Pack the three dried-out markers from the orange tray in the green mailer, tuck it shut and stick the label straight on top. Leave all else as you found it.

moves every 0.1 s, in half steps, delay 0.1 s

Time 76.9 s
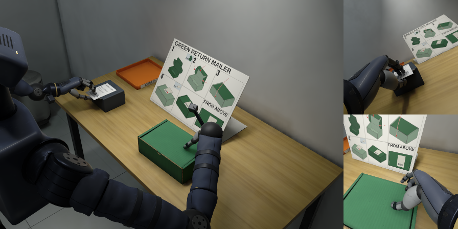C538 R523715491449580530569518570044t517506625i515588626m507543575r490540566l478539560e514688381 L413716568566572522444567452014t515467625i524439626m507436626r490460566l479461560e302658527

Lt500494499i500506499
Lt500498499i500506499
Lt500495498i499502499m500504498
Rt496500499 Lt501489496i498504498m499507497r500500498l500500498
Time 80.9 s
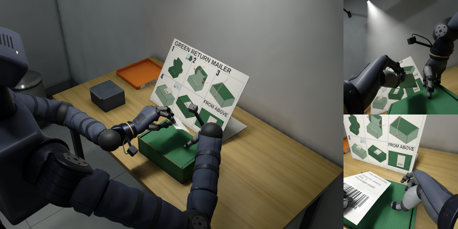C538 R523715491449580530569517571044t519506624i515588626m507543575r490540566l478539560e514688381 L501690489576551540463585462000t514456623i523447624m506442624r490457556l478458550e399703517

Rt497504500
hold
Rr500500499
L499500503
L500502504
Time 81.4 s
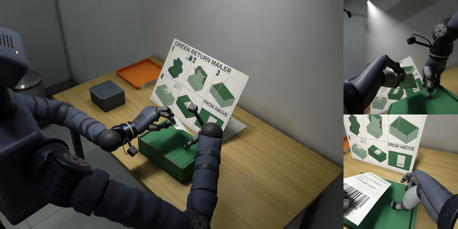C538 R523715491449580530569517571044t518506624i515588626m507543575r490540566l478539560e514688381 L501690489576551540463585462000t514456623i523448624m506442624r490457556l478458550e398703517

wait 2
L500500500
hold
L500504500497498497500
Rr501500500 L497512499489492489500
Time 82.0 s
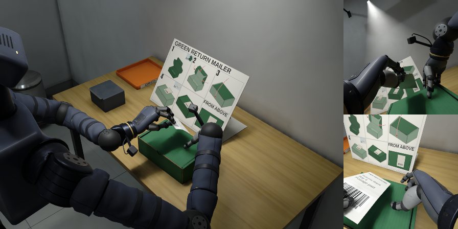C538 R523715491449580530569517571044t518506624i515588626m507543575r490540566l478539560e514688381 L500690489576551540463585462000t514456623i523448624m506442624r490457556l478458550e398703517

L497518499483488485500i498509496
L497518497482488484500
L497518499484486483500e503522471
L497520499484486483500e504520472
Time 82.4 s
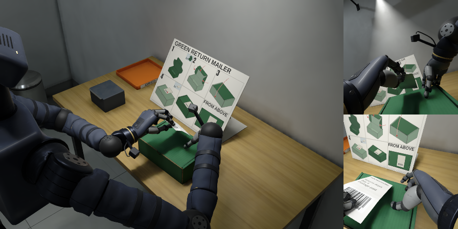C538 R523715491449580530569517571044t518506624i515588626m507543575r491540566l479539560e514688381 L500693489578548540474583451000t514456623i524448624m506442624r490457556l478458550e398708512

Rr499500500 L497518499486490486500
L499516498
Rr499500501 L500514500
Rt497504500 L497514499
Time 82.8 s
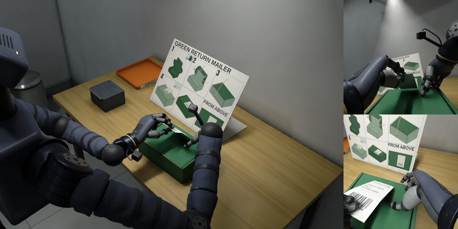C538 R523715491449580530569517571044t518506624i515588626m507543575r490540566l479539560e514688381 L499696489579544542486581442000t514456623i524448624m506442624r490457556l478458550e398712507

L494516496
L492518492
R498498501 L492522490
R498480501 L489528489
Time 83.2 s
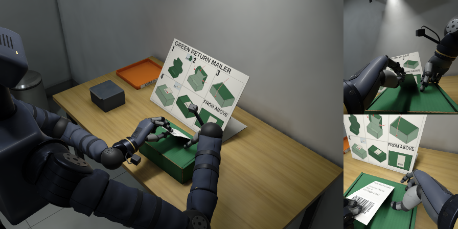C538 R522715491449580530569518571044t518507624i515588626m507543575r490540567l479539560e515688381 L498700487579544542485581443000t514456623i524448624m506442624r490457556l478458550e396714506

R498472512498500501500 L489532489
R493476531493502505500t499499500r500500499 L489530489e491506495
R489492541492502508500t500497500 L490528491e494504496
R490502543492502508500 L492524497
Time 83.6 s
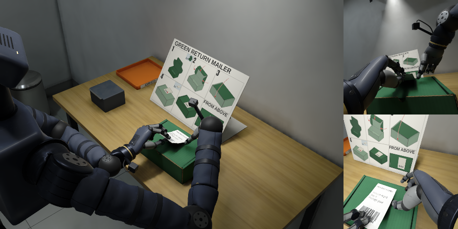C538 R522711494447580528569520570041t515510624i515588626m507543575r490540567l479539560e515686385 L496706485579544542485581443000t514456623i524448624m506442624r490457556l478458550e394715505

R493504531493502505500 L497520497
R497500514
hold
hold
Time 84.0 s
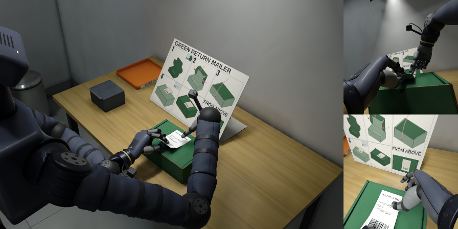C538 R520711500445579525569526568043t515507624i515588626m507543575r490540566l479539560e515686394 L495710485579544542485581443000t514456623i524448624m506442624r490457556l478458550e393716504

hold
hold
hold
L499498498
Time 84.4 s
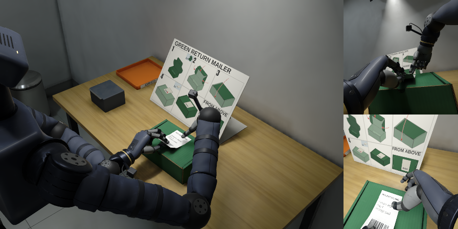C538 R520711500445579526569526568043t515507624i515588626m507543575r490540566l479539560e515686394 L495710484579544542485581443000t514456623i524448624m506442624r490457556l478458550e393716504

hold
Lt502491497i497510496
hold
hold
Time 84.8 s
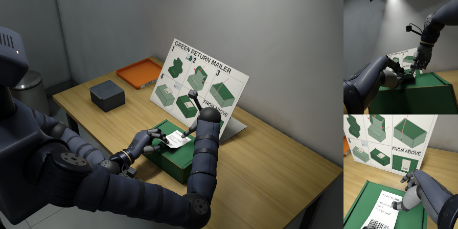C538 R520712500445579526569526568043t515507624i515588626m507543575r490540566l479539560e515686393 L495710484579544542485581443000t514456623i523448624m506442624r490457556l478458550e393716504

R499510498
R501522497 Lt503489496m500503499
R502524499501498502500
R500518500
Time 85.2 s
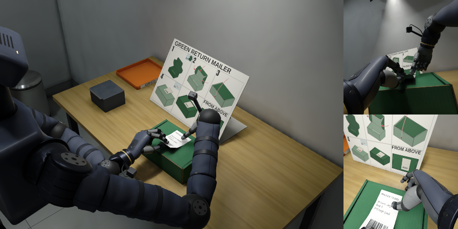C538 R520714500445579525569526568043t515507624i515588626m507543575r490540566l479539560e515687393 L495710484579544542485581443000t514457623i523448624m506442624r490457556l478458550e393716504

R500514500500500500500
R498512501
R498510501
Rt498501500
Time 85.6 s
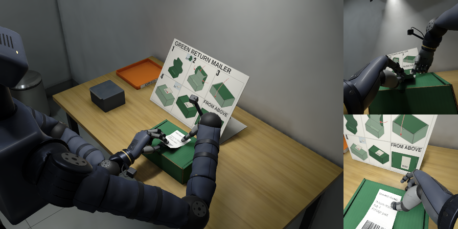C538 R521716500444579526568526568045t517505624i515588626m507543575r490540566l479539560e514688393 L495710484579544542485581443000t514457623i523448624m506442624r490457556l478458550e393716504

hold
Rt497502501
Rt496502501 Lt502492497i499507496
Lt501497499i500503499m500501500
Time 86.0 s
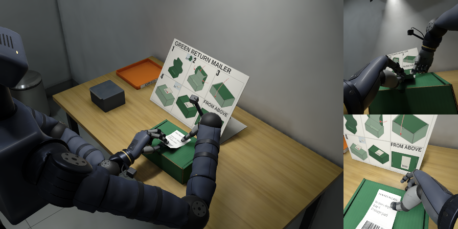C538 R521716500444579525568526568046t518505625i515588626m507543575r490540566l478539560e514688393 L495710484579544542485581443000t514457623i523448624m506442624r490457556l478458550e393716504

Rt495503500 Lt500501500i500499500m500499500
Lt500502500i500498500m500498500
Rt495504499 Lt500503500i500497500m500496500
Rt494504499 Lt500505500i500495500m500495500
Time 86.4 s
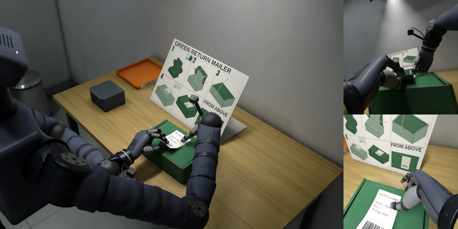C538 R521716500444579525568527568045t517505625i515588626m507543575r490540566l478539560e514688393 L495710484579544542485581443000t514458623i523447624m506441624r490457556l478458550e393716504

Lt501510501i500492501m500496501r500502504l500501503
Lt502512501i500493501m500499501r500501504
Rt494505500 Lt502511501r500502507l501502506
Lt502508500i500498500l500501503
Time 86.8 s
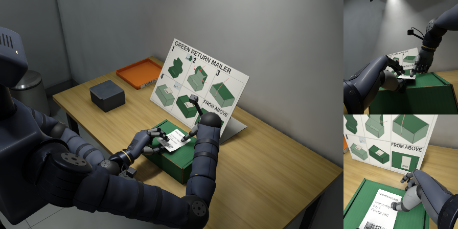C538 R520716500444579525568527568046t517505624i515588626m507543575r490540566l479539560e514688393 L495710484579544542485581443017t515469624i523439625m506436625r490459559l478459553e393716504

L500500500t501505500r500500504
L494500502496500502500t501502500r500500502l500500502
Rt494506500 L490498502493502505500t501500501r500500502
Rt494507500 L490498498492506512500t501499501i501499500r500500502
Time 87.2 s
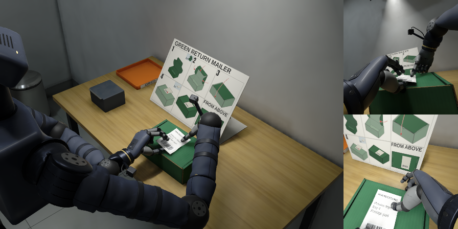C538 R520716500444579525568527568046t516504624i515588626m507543575r490540566l478539560e514688393 L494710485579546541485580441022t515474624i523438625m506437625r490459564l478460557e393716504

Rt494507500 L490496491491508521500t500498500l501500502
Rt494508500 L491494489490510532500t500497500r500500501
Rt494509500 L493492488489510541500t499497500e515486509
L498492490491510547500e529480507
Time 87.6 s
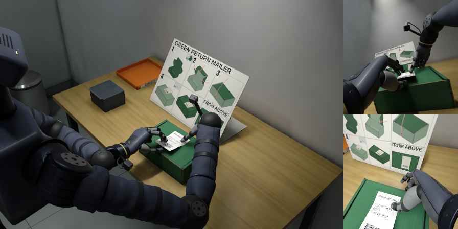C538 R520716500444579525568527568046t516504624i515588626m507543575r490540566l479539560e514688393 L492709483571562533467571437020t516472625i524437625m506437625r490459566l479461559e392716506

L502494490494510548500e537478500
Rt494509500 L503494492492508544500e538480493
Rt495509500 L503494497492506538500
L504496498495502524500
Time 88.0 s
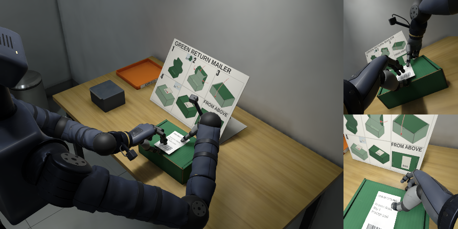C538 R520716500444579525568527568046t515505624i515588626m507543575r490540566l479539560e514688393 L491709480548584525443552437018t515470625i524437625m506437625r490459566l479461559e399712506

Rt496510500 L503498501
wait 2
Rt497510500
hold
Rt498510500 L503504503
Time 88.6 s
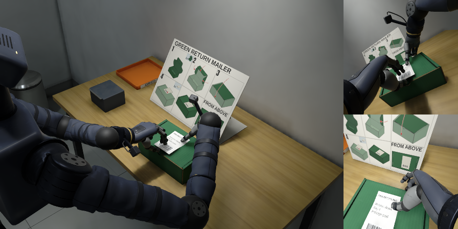C538 R520716500444579525568527568045t516505624i515588626m507543575r490540566l479539560e515688393 L491708480542587523439547436018t515470625i524437625m506437625r490459566l479461559e402710505

hold
Rt498511500
hold
Rt498511500
L502502504
Rt499511500 L506498515499502503500t500494499i500504500m500505500
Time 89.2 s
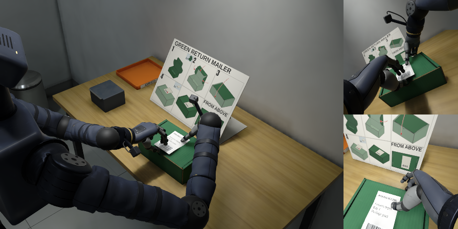C538 R520716500444579525568527568045t516505624i515588626m507543575r490540566l478539560e515688393 L491709480543587524439547436018t515470625i524437625m506437625r490459566l479461559e402710505

L515492535494502507500
L530490552495500509500t500495500i500504500
L547498561498500505500t500498500i499500500e511476521
L551508555t500493498i499503499m500503498r500500498l500500499e508480518
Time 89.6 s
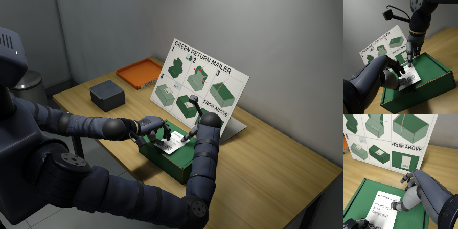C538 R520716500444579525568527569045t517505624i515588626m507543575r490540566l478539560e515688393 L496707488539590521437542435008t515465624i524441625m506442625r490459566l479461559e402708507

Rt499511500 L543518545t500498499i500501500m500501499r500501500l500501500e502488510
L529522529t500493498i500504499m500504499r500500498l500500499
Rt499512499 L514522514t501489496i499506498m500505498r500500497l500500497
Rt499511499 L503520503t501487496i499506498m500506498l501500497
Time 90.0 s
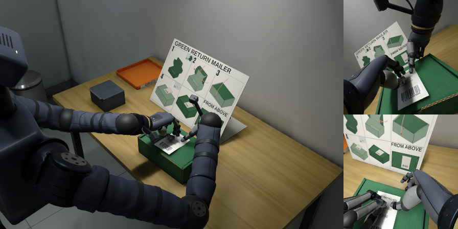C538 R520716500444579525568527569044t518506625i515588626m507543575r490540566l479539560e514688393 L504711496538590521436542435000t516459623i524443624m506445624r490460565l479461558e403705510

L501514502t499507503i500498502m501497502r500500502l500500502
Rt499509500 L499508503t499509503i501497502r500500502l500500502
L498506501t499510503r500500502l500500502
Rt498508500 L496508495498500501500t499510502m500498500r500500501l500500501
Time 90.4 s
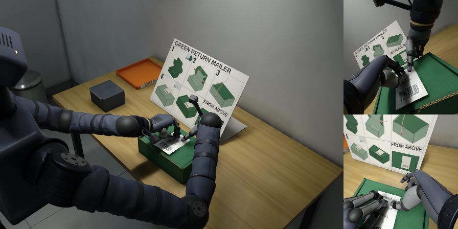C538 R520716500444579525568527569042t519508624i515588626m507543575r490540566l478539560e514688393 L504713497539590521437543436000t516456622i524443626m507444625r490460565l479461559e402706509

R502508504t498507500 L489506489t499512503
R504508505 L482506484t498514503
R506508508t498506500 L478508479t498514503
R508508510 L477508477t498514503
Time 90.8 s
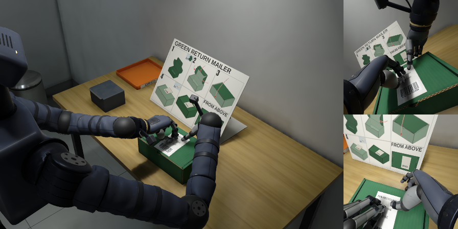C538 R521716500444579525568527569043t519508624i515588626m507543575r490540566l479539560e514688394 L500712493539590521437543435002t516459623i524442626m507442625r490460566l478461559e401708509

R508508510t497506500 L477510477t498514503
R508508508 L477510477t498514503e493508499
R509508507 L477510477
R509508507 L481510480t497515504
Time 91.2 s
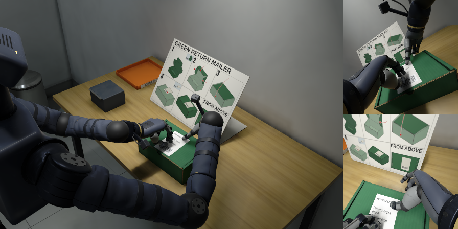C538 R522717502444579525568527569045t520506624i515588626m507543575r490540566l479539560e514688395 L496712489540589521437543435004t516461623i524442626m507442625r490460566l478461559e400709508

R508506508t496508501 L485510485
R507506506 L489512489t497515503
Rt495508501 L493512494t497515503
Rt495508500 Lt497516503
